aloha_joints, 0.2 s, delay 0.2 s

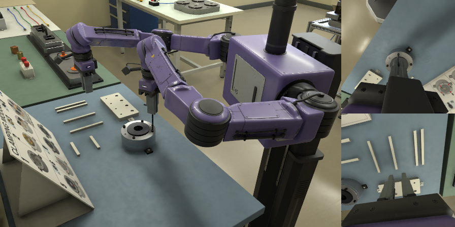R joints 86 39 109 61 -55 -129 -132, 629 -324 123, -1 0 -100, 32 -95 0, 22. L joints 93 6 99 91 -44 -124 -93, 420 -77 143, 0 0 -100, 65 76 0, 4. Torso joints 708. Base. Camera 593 786 680, -22 -82 -53, -97 25 2
[1.629, 0.108, 1.731, 1.580, -0.763, -2.159, -1.621, 0.05, 1.499, 0.683, 1.895, 1.061, -0.952, -2.251, -2.311, 0.23, 0.708, 0.000, 0.000, 0.000]

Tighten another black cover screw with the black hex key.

[1.852, 0.115, 1.519, 1.569, -0.687, -1.890, -0.706, 0.00, 1.504, 0.682, 1.895, 1.058, -0.948, -2.256, -2.309, 0.23, 0.706, 0.000, 0.000, 0.000]
